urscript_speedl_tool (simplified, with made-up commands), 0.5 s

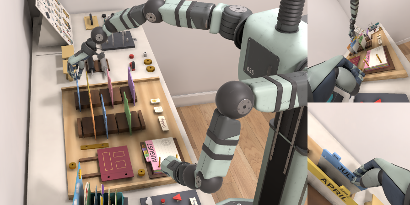R -315 970 1454, -6 99 -11, -98 -8 -21, 1, tips 13 32 106, 20 45 106, 6 45 106, -8 34 55. L 70 986 931, 5 92 38, 68 25 -69, 0, tips 18 -37 68, 14 -41 105, 5 -36 63, -8 -34 56. Base. Camera 1087, 0 60 80, 100 -1 0

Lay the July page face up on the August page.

right: speedl(in_tool([0.032, 0.007, -0.194, 0.03, -0.01, 0.00]), a=5)
right: rq_move(255)
right: set_thumb([0.002, 0.016, -0.005])
right: set_index([-0.003, -0.009, -0.002])
right: set_middle([-0.002, -0.005, -0.003])
right: set_ring([0.000, 0.000, -0.006])
left: speedl(in_tool([0.000, 0.000, 0.000, 0.00, 0.00, 0.00]), a=5)
left: rq_move(255)
left: set_thumb([0.000, 0.000, 0.000])
left: set_index([0.000, 0.000, 0.000])
left: set_middle([0.000, 0.000, 0.000])
left: set_ring([0.000, 0.000, 0.000])
set_base([0.000, 0.000, 0.000])
